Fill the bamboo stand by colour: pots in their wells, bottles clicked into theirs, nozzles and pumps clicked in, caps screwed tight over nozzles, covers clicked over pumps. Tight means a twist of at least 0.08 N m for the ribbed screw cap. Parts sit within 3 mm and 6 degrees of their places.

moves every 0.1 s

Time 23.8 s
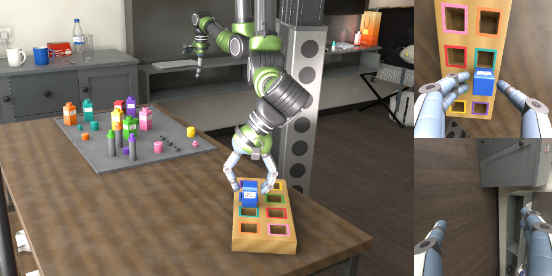C521 R483612794467577554459436566126t500425646i512574647m488574647e539575704 L529621490501600500400501507047t500533645i512468647m488468647e545570575

hold
hold
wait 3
Lt500495500i500505500m500505500
hold
Lt500495500i500505500m500505500
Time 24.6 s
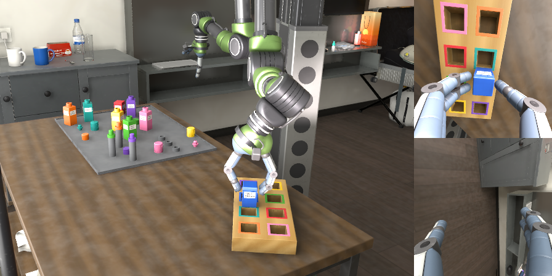C521 R483612794467577554459436566126t500425646i512574647m488574647e539575704 L529621490501600500400501507039t500529645i512472647m488472647e545569575

Lt500495500i500505500m500505500
Lt500495500i500505500m500505500
Lt500495500i500505500m500505500
Lt500499500i500502500m500505500
Lt500497499i500502499m500502499
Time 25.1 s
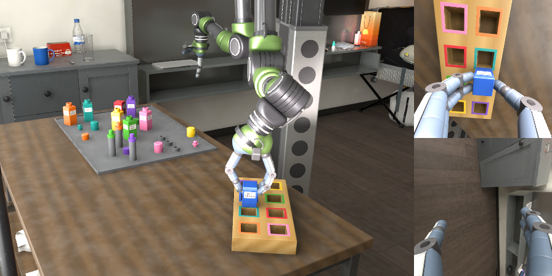C521 R483612794467577554459436566126t500425646i512574647m488574647e539575704 L529621490501600500400501507031t500525646i512476647m488477647e545569575

Lt500493497i500505498m500505498
Lt500488496i500508497m500507497
L500497504m500508498
L501493508i500508498
L501491515499500499500
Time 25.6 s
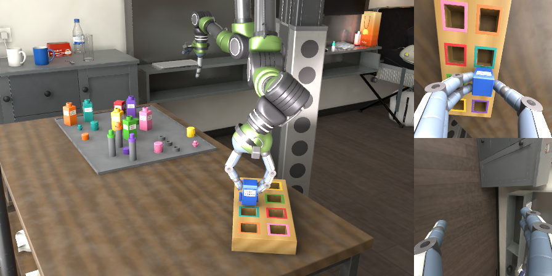C521 R483612794467577554459436566126t500425646i512574647m488574647e539575704 L529620491501600500400501507029t500523645i512477646m488477647e545570575

L502492521
L502494523
L502496518
L501498511
L501499505
